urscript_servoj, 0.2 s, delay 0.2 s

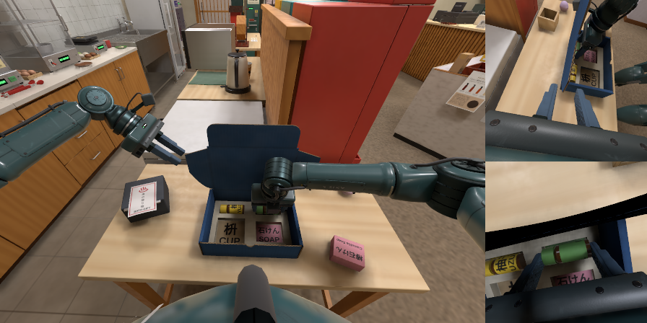R joints 75 26 -97 101 -121 77 -99, 461 -62 40, 25 0 -97, 0 -100 0, 75. L joints 64 54 -57 89 115 -78 -61, 498 197 210, 0 -72 -70, -100 0 0, 30. Torso joints 403. Base. Camera 113 4 537, 75 3 -66, 4 -100 0
servoj([1.3157, 0.4483, -1.6970, 1.7694, -2.1037, 1.3418, -1.7318]) # right
rq_move(80) # right
servoj([1.1223, 0.9469, -0.9895, 1.5484, 2.0017, -1.3698, -1.0675]) # left
rq_move(186) # left
set_torso([0.403])
set_base([0.000, 0.000, 0.0000])

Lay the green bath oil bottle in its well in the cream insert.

servoj([1.3086, 0.4465, -1.7018, 1.7622, -2.1105, 1.3344, -1.7325]) # right
rq_move(46) # right
